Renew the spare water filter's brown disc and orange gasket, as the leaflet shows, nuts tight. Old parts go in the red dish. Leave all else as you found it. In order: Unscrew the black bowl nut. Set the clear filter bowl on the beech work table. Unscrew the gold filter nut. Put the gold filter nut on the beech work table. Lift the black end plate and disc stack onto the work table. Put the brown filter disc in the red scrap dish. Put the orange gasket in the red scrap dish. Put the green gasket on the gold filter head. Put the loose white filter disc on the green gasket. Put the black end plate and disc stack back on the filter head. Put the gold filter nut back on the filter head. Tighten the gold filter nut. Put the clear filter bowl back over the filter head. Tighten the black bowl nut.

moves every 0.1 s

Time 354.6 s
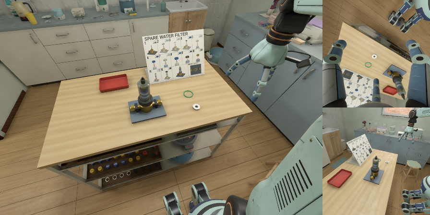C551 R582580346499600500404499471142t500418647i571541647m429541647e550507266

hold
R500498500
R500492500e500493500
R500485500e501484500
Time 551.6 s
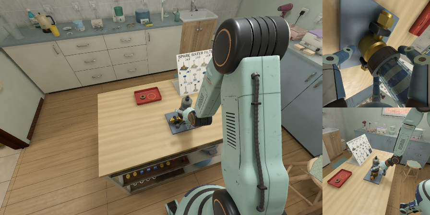C551 R539667370493579561491438578104t500441647i552534646m449530647e543532316

R499500500
Ri500496501
Ri500498500
hold
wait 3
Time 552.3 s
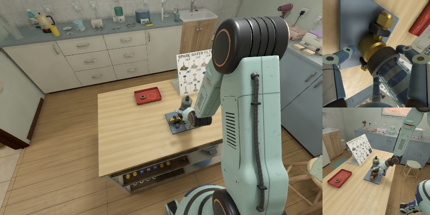C551 R539667370493579561492438578102t500441647i551530647m449530647e543532316

R492500499
R485500496499500500500
R489500486496500499500
R496499476493500499500
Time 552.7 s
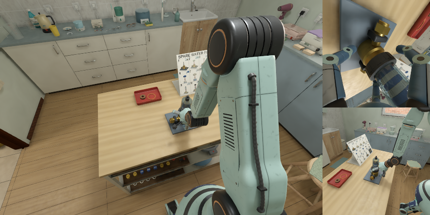C551 R535667368494580559491440580106t500441647i551530647m444531646e540531315

R493498471493500499500m506498500
R485498473495500499500m508497500
R477499480496500499500m510497500
R476500487497499500500m511499501
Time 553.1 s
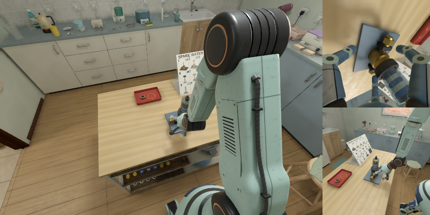C551 R530666357495585553492447584106t500441647i551530647m441528645e535527310

R494500490497499500500m513499501
R518500491497499500500m511500501
R547500497498499500500m504502501
R564500505m498502500
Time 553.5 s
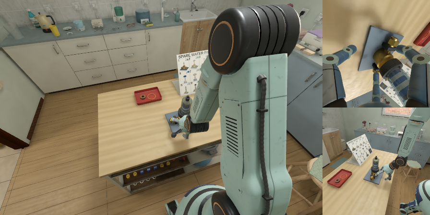C551 R537666353495586550491450586099t500441647i551530647m454527647e541526309

R554500512501500500500m496502500
R531501515502500500500m496501500
R501501512502500500500
R480501510503500500500
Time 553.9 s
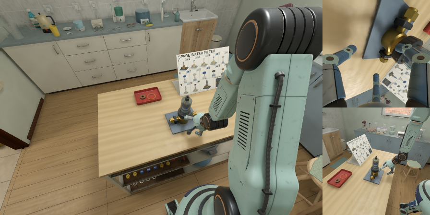C551 R551667358494586551491448585100t500441647i551524646m450529647e551527311

R473501514504500500500
R476502521505501500500i503507500
R484502527506501500500i500509500
R490502528507501501500i497509500
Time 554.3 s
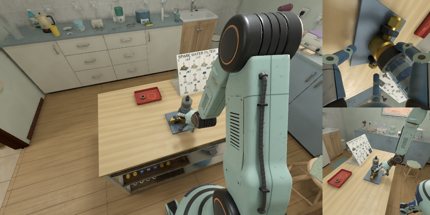C551 R542667366494582557490443581104t500441647i557526646m449529647e545530315

R485502516505501501500i493508501
R478501502i492505501
R483498487498501500500i496499501
R493497476494500499500i500496500
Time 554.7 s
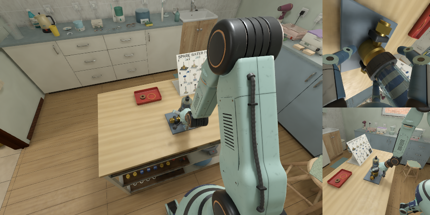C551 R535667368494580560492440580106t500441647i550534647m444530647e540531315

R493498471493500499500
R485498474495500500500m508499500
R477499480496500500500m509499500
R476500487497499499500m510500500
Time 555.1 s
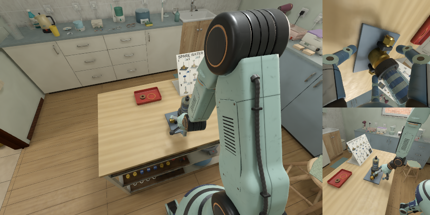C551 R530667357495585553492447584106t500441647i551530647m442527646e535528310

R493500489497499499500m511500501
R518500490497499500500m510501501
R546500497m503502500
R563500505m498502500
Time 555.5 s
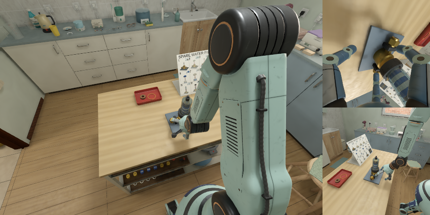C551 R537667353495586550491450586099t500441647i551530647m453528647e541526310

R553500512501500500500
R532501515502500499500m497501500
R501501512502500499500m498500500
R480501510503500500500
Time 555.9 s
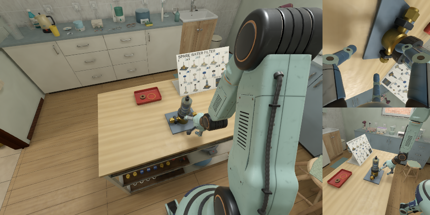C551 R551667358494586551491448585100t500441647i551525646m450530647e550527312

R473501515504501500500
R477502521505501500500i502507500
R484502526506501501500i500507500
R490502527507501501500i498507501
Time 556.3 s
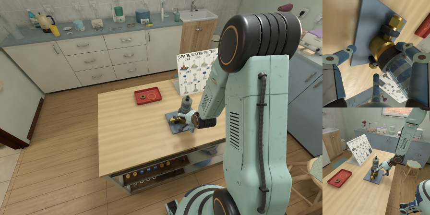C551 R542668366494582557490443581104t500441647i557525646m449529647e545530315

R484501517505501501500i494506501
R477501502i492505501
R483499487498500500500i495502500
R493498476494500499500i498499500
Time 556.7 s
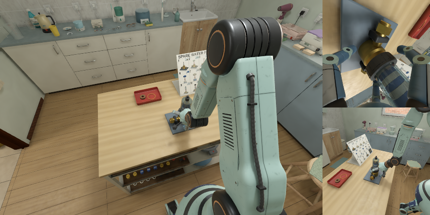C551 R535668368494580559491440580106t500441647i551532647m444531646e540532315

R493498472493500499500i500497500
R485498474494500499500m508499501
R477499480m509499501
R476499486498499500500m511499501
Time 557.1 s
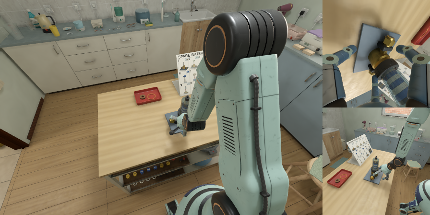C551 R530667357495585553492447584106t500441647i551530647m441528646e535528311

R493500489497499500500m512499501
R518500491496499500500m511501501
R547500496m504502500
R563500504m498502500
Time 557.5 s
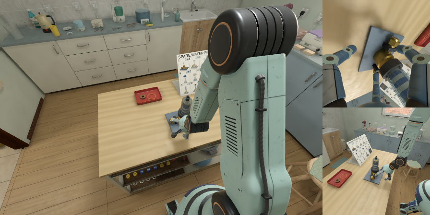C551 R537667353495587550491450586099t500441647i551530647m453528647e541526310

R554501512501500500500m496502500
R532501516503500499500
R501501513503500499500
R480500510503500500500
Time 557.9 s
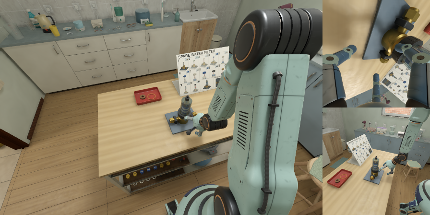C551 R551667358494585552491448585100t500441647i551524646m450529647e550528312

R474501514503500500500i501505500
R476502521505501500500i503507500
R480502526507501501500i500510500
R484502527507501501500i497510501
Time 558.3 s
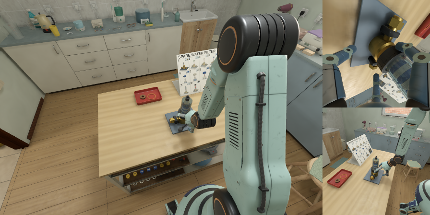C551 R541668366494582557490442581104t500441647i556526646m449529647e544531315

R491501517505501501500
Ri496504500
Ri498498500
R499500500i499496500
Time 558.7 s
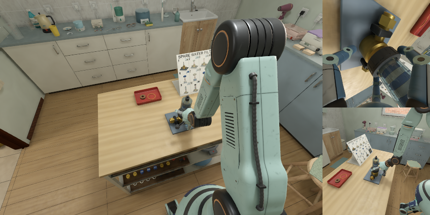C551 R539668370494579561492439579103t500441647i551533647m449529647e542533317

hold
Ri500498500
hold
hold
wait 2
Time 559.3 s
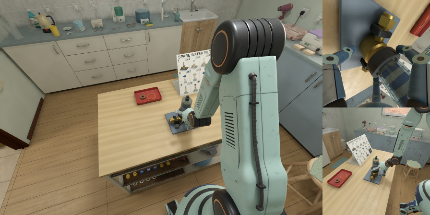C551 R539668370494579561492439579102t500441647i551530647m449529647e542533317

R501498497498491500500
R503496495497480499500
R506497498498472499500
R508499502499467500500
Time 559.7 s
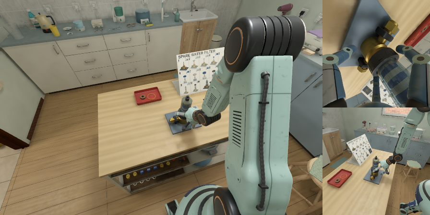C551 R540667369476581554466441573102t500441647i551530647m449529647e549531316

R508500504499463500500
R508500505499462500500
R508501506500463500500
R507501505500469500500
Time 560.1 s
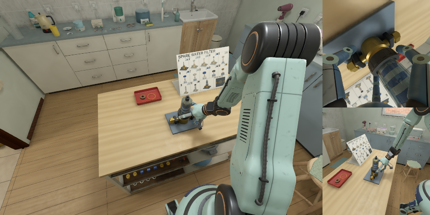C551 R542667371452581534433441545102t500441647i551530647m449529647e561535319

R504501504499475500500
R502500502499485500500
hold
R500500500
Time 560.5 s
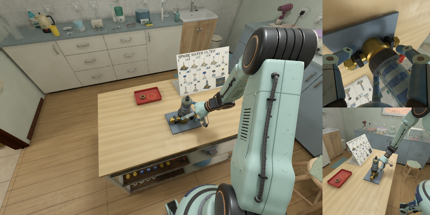C551 R543667372446581524426441533102t500441647i551530647m449529647e564538321

hold
Rt500506500i495497500m504497500
Rt500512500i490494500m509494500
Ri490494500m510494500
Rt500508500i490494500m510495500
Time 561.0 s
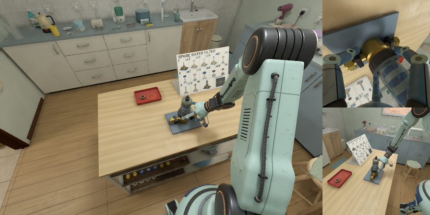C551 R543667372446581524426441533087t500451647i545526647m454526647e564538321

Rt500504500i501501500m499501500
Rt500504500
Rt500505500
Rt500505499i492496499m508496499
Rt500520494i471483493m529484493
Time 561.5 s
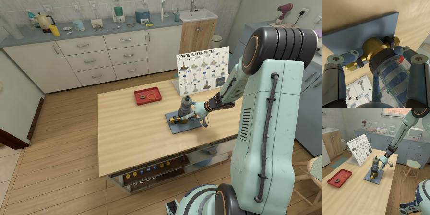C551 R543667372446581524426441533083t500458647i546526647m453526647e564538321

Rt500536485i451472478m550472478
Rt500542477i441467462m560467462
Rt500524487i444472467m556472468
Rt500476507i492500501m508500501
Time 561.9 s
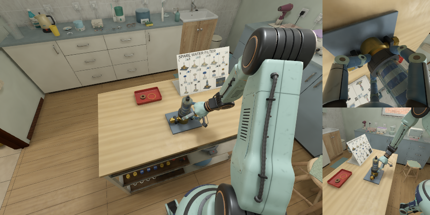C551 R542667372446580524427441533059t500480640i543518645m456514645e564538321

Rt500470508i492501502m509505502
Rt500467507i491501501m510505501
Rt500490501i487500500m513503500
Rt500504499i485499499m515502499
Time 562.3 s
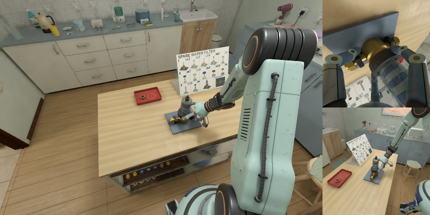C551 R543667372446581524426441533084t500450648i545522648m455519647e564538321

Rt500509499i483498498m516502499
Ri482498498m518502499
Ri480497497m519501498
R498500500500504500500i479497497m521501498
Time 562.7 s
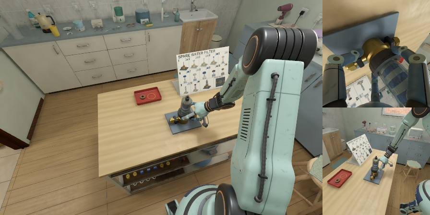C551 R543667372446581524426441533078t500458647i544523647m455520647e564538321

R497499498500511500500i477496496m522501497
R496499497501519500500i476497496m524501496
R494499496501527500500i475497496m525501496
R493499496500531500500i473497496m526501496
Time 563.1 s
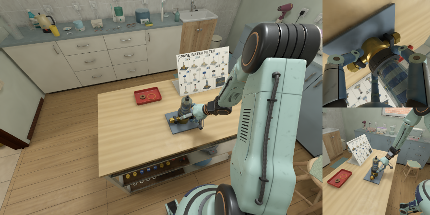C551 R541667370454581537438441552076t500458647i544520647m456519647e560535318

R492499496500532500500i472497495m527501495
R492499497501532499500i471497495m528501495
R492499498501530499500i470497494m529501494
R493499499501527500500i469497494m531501493
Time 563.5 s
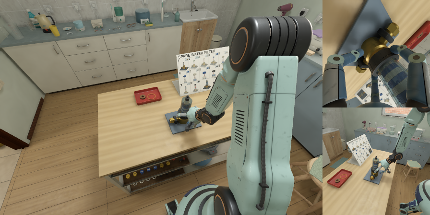C551 R539667369476581553467442574076t500458647i544518646m456519647e551531316

R494499499500524500500i468498494m532501493
R495499500500521499500i468499494m534500492
R495499501501518498500i467501494m536500491
R497499501501514498500i466502494m538498490
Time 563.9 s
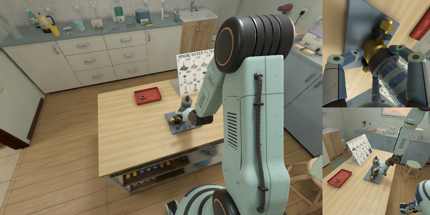C551 R538667368492582557491442581076t500458647i542514645m455524648e542531315

R498499501501509498500i466504494m539496489
R499499502501507498500i465505494m541494488
R499499502501506498500i465506494m542492487
R499498502502506498500i464507494m543491486
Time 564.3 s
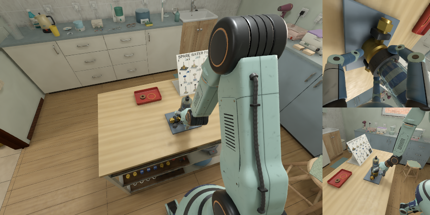C551 R537667368497582558499442582076t500458647i541514645m455527648e540531315

R499499503501506498500i463508494m544490486
R499499504501508498500i463509494m545489486
R498499504501511498500i463510493m545488485
R498500505501511498500i462512493m546487485
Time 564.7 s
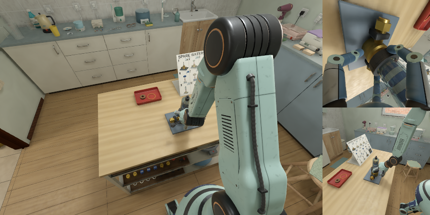C551 R537667368503582558506442581075t500458647i540512646m456528648e537530314

R499500505501508499500i462514493m546486484
R499501505501506499500i461516493m547485484
R499501504501506498500i461518493m548484484
R499501504500507497500i461520493m547484484
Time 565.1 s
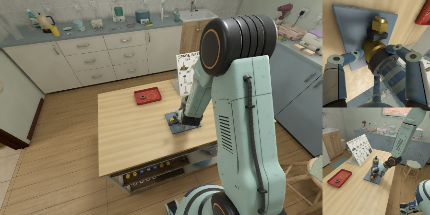C551 R536667368507581558513442580074t500458647i540509645m456528648e535531314

R499501504500507498500i461521493m547483484
R499501504501506498500
R499501504501506498500i462522493
R499502504500506497500i463524493m546482484
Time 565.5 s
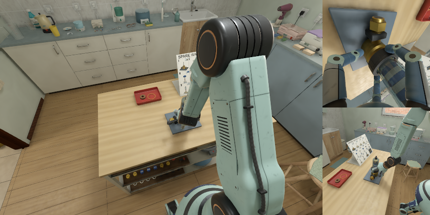C551 R536667368510581557518442579074t500458647i540507645m456528648e533531313

R499502504500506497500
R499501504500506498500i464525494
R499501504500507498500m546481484
R498502504501509498500i465527495
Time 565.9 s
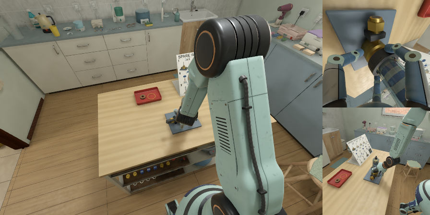C551 R535667368513582556522443579073t500458647i540505645m457528648e532531313

R497502504501511497500i465528495m545480484
R497501503500511497500i466529495
R498501503500509498500i467530496m544479484
R499502504500507498500i468531496
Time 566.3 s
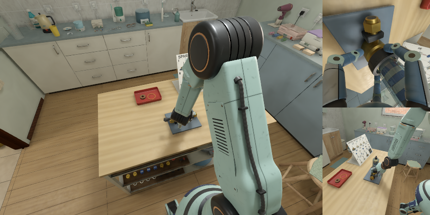C551 R535666368520582554531442576073t500458647i540503644m457529648e529531313

R499502504500506498500i469532496m544478484
R498502504501506498500i470533497m543478484
R498502505501507498500i471534497m543478484
R498502505500509498500m543477484
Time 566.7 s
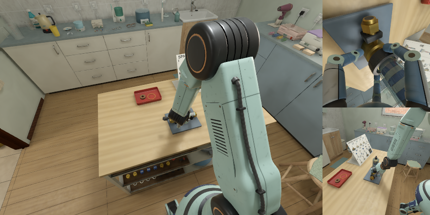C551 R534666368524581553535442573071t500458647i540502644m457525647e528532313

R498502506500511498500i473536498
R497502508500513498500i474537498
R497502507500513499500i474537498
R498502507500510499500i476538499m541484485
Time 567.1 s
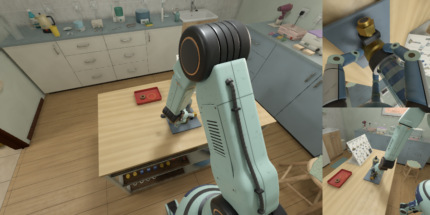C551 R534666369532581549545442568070t500458647i540502644m459522647e525533313

Ri477539499
R499502506500504499500i478540499m541484485
Rm542485485
hold
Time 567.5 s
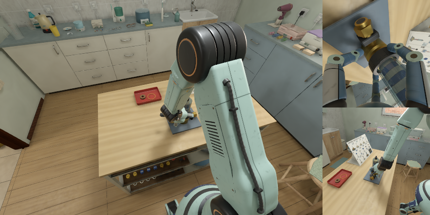C551 R534667369535581547548442566073t500458647i544510646m459522647e524534313

Rt500497500i474532496m538486488
Rt500480500i500516502m485509500
Ri529517496m474514497
Ri533513494m470517494
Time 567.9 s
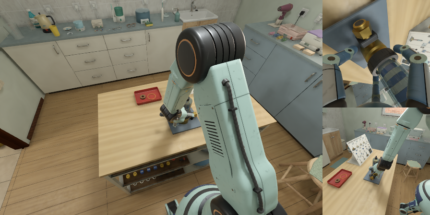C551 R534667370535581547548442565108t500441647i557525647m443531647e524534313

Ri530505493m481511495
Ri499503500m503499500
Ri484502504m513494503
Ri480501504m514493503
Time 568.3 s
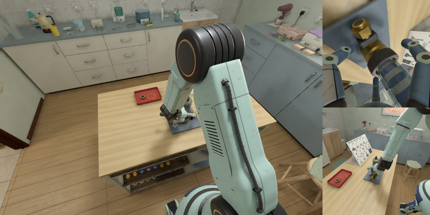C551 R534667370535581547549442565118t500438647i564530646m440534646e524534314

Ri487501502
hold
Ri497501500m502499500
hold
Rm501500500
hold
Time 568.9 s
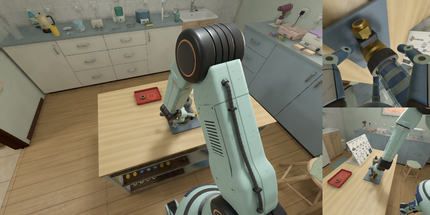C551 R534667370535581547549442565108t500438647i554531646m446531646e524534313

R502500499500493500500
R504500498500484500500
R506500497500475500500
R508500496500469500500
